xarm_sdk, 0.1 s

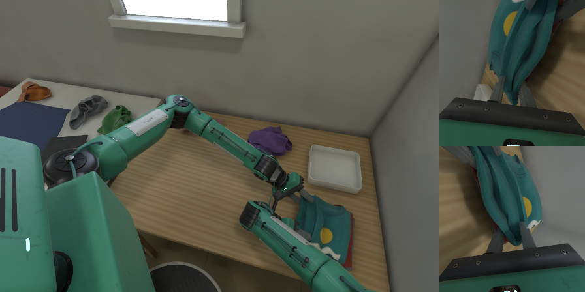R 590 -56 69, 66 -48 -57, 29 -53 79, 31. L 685 36 71, 48 -66 -58, -54 29 -79, 28. Base. Camera 258 -172 871, 27 58 -77, 88 -47 -5
right.set_servo_cartesian([590.3, -55.7, 69.1, 125.7, -12.2, 45.3])
right.set_gripper_position(236)
left.set_servo_cartesian([685.4, 35.6, 70.6, -126.2, -12.4, -134.7])
left.set_gripper_position(213)
base.move(0.0, 0.0, 0.0)

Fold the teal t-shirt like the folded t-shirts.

right.set_servo_cartesian([579.1, -43.6, 70.6, 125.8, -12.2, 45.2])
right.set_gripper_position(237)
left.set_servo_cartesian([673.5, 47.1, 71.8, -125.8, -12.8, -134.8])
left.set_gripper_position(228)
